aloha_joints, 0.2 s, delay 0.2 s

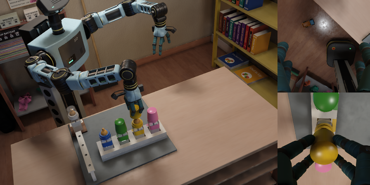R joints 98 23 -83 45 -91 102 63, 618 -226 230, 0 0 -100, -76 65 0, 27, tips 19 -21 130, 19 22 130, -19 22 130, -19 -21 130. L joints 106 45 -90 79 -81 103 -56, 539 268 254, 0 0 -100, 0 -100 0, 112, tips 19 66 131, 19 -66 131, -19 -66 131, -19 66 131. Torso joints 680. Base. Camera 1146 -994 1107, -41 64 -64, 88 45 -11
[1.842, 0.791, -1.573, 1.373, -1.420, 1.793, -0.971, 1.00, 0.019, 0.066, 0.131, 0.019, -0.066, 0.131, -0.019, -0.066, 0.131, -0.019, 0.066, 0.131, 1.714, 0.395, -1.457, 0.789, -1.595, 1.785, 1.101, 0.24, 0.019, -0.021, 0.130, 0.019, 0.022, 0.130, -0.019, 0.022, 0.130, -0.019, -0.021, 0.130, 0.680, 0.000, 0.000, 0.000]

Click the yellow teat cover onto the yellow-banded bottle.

[1.842, 0.790, -1.573, 1.372, -1.420, 1.793, -0.972, 1.00, 0.019, 0.066, 0.131, 0.019, -0.066, 0.131, -0.019, -0.066, 0.131, -0.019, 0.066, 0.131, 1.647, 0.427, -1.469, 0.853, -1.607, 1.718, 1.129, 0.11, 0.018, -0.007, 0.126, 0.019, -0.001, 0.121, -0.019, -0.002, 0.121, -0.019, 0.001, 0.121, 0.680, 0.000, 0.000, 0.000]
